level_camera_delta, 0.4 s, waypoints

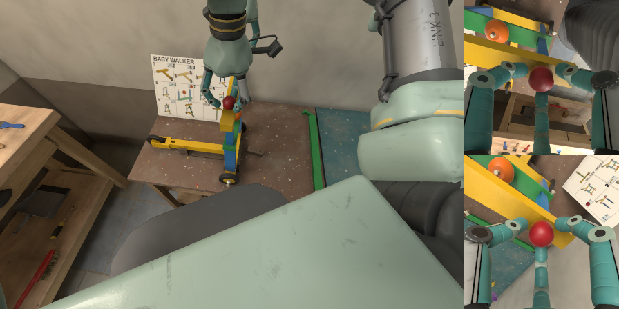R 23 298 537, 0 100 0, 4 0 100, 39, tips 0 -28 147, 24 13 147, -24 13 147. L -7 297 329, 0 100 0, 62 0 -79, 40, tips 0 28 147, 24 -14 147, -24 -14 147. Base. Camera 742, 0 86 51, 100 0 0

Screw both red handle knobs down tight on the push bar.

R500500500500500500491t500504499i494497498m506497498 L500500500500500500492t500495499i495503498m505503498 B500500500
